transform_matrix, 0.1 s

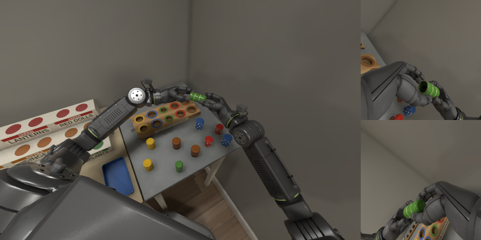R 526 100 254, 2 100 0, 99 -2 -17, 25, tips 13 20 104, 20 57 105, 5 57 105, -8 35 47, -18 35 43. L 527 151 254, -3 -100 3, -97 3 24, 37, tips 13 -14 105, 20 -64 106, 5 -63 105, -8 -34 55, -18 -33 50. Base. Head 22 51. Camera 125 30 618, 59 24 -77, 37 -93 0
right matrix: 0.169 0.985 0.018 0.526 -0.003 -0.018 1.000 0.100 0.986 -0.169 0.000 0.254; gripper: 0.025; thumb: 0.013 0.020 0.104; index: 0.020 0.057 0.105; middle: 0.005 0.057 0.105; ring: -0.008 0.035 0.047; little: -0.018 0.035 0.043
left matrix: 0.239 -0.971 -0.029 0.527 0.020 0.035 -0.999 0.151 0.971 0.238 0.028 0.254; gripper: 0.037; thumb: 0.013 -0.014 0.105; index: 0.020 -0.064 0.106; middle: 0.005 -0.063 0.105; ring: -0.008 -0.034 0.055; little: -0.018 -0.033 0.050
base: 0.000 0.000 0.000
head: 0.383 0.884

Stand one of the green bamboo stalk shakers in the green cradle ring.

right matrix: 0.169 0.985 0.018 0.526 -0.003 -0.018 1.000 0.100 0.986 -0.169 0.000 0.255; gripper: 0.010; thumb: 0.015 0.040 0.098; index: 0.019 0.047 0.102; middle: 0.005 0.047 0.101; ring: -0.008 0.035 0.048
left matrix: 0.239 -0.970 -0.029 0.526 0.022 0.035 -0.999 0.142 0.971 0.239 0.030 0.254; gripper: 0.029; thumb: 0.013 -0.018 0.105; index: 0.020 -0.058 0.106; middle: 0.005 -0.058 0.105; ring: -0.009 -0.034 0.056
head: 0.381 0.884
